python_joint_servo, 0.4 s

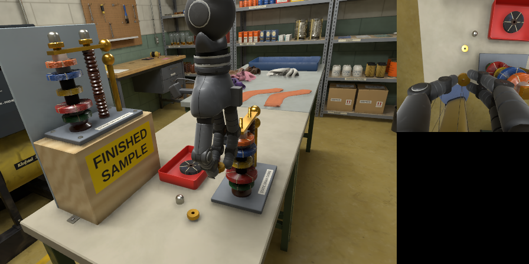R joints -31 132 24 130 -56 17 -91, 576 -380 1053, 1 0 -100, -40 -92 0, 17, tips 0 -21 176, 15 18 178, -15 19 178. Torso joints 703. Base. Camera 560 31 1306, 11 -91 -41, -99 -8 -8
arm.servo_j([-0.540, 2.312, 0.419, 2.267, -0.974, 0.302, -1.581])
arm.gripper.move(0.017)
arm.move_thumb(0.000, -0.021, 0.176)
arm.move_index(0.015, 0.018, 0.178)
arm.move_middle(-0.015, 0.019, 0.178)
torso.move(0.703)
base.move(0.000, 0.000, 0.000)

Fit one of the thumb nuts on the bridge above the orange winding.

arm.servo_j([-0.346, 2.263, 0.342, 2.262, -1.070, 0.423, -2.052])
arm.gripper.move(0.002)
arm.move_thumb(0.000, -0.014, 0.173)
arm.move_index(0.015, 0.012, 0.175)
arm.move_middle(-0.015, 0.012, 0.175)
